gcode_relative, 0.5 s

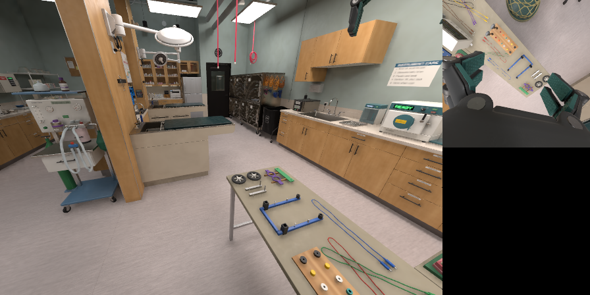R 595 57 1633, 0 0 -100, 0 100 0, 112. Base. Head 43 24. Camera 118 62 1542, 67 62 -41, 68 -73 0

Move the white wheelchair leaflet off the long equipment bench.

G91 G1 X0.0 Y0.0 Z0.0 A0.0 B0.0 C0.0 S112.0
M100 (base) 0.8 -0.1 -15.2
